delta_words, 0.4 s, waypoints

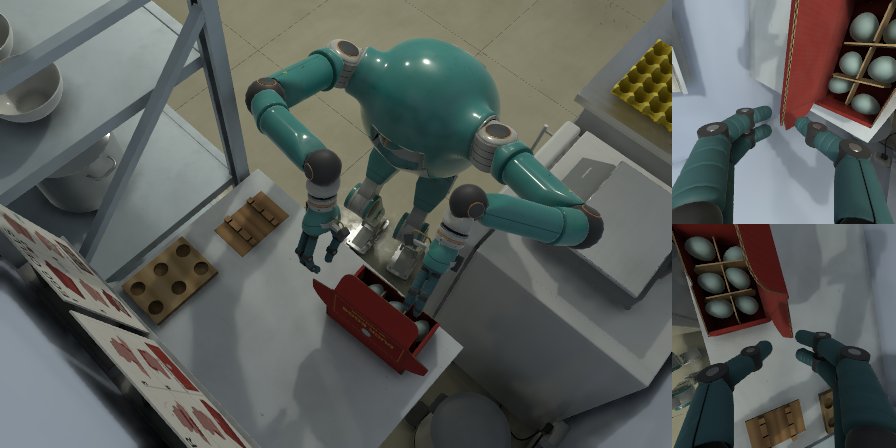R 8 1156 495, 0 89 -46, -77 -30 -57, 25, tips 0 -22 146, 12 21 147, -12 21 147. L 203 1111 384, -35 72 -61, 42 70 58, 26, tips 0 21 145, 12 -21 147, -12 -21 147. Base. Camera 1376, 3 89 45, 100 -4 0

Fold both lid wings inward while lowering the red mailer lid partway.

R left 4 down 4 near 8 tipaway 0 open 1t500500500i500501500m500500500 L right 49 down 17 near 70 tipaway 24 cw 3 tipleft 5 open 1t500500500i500500500m500500500 B500500500
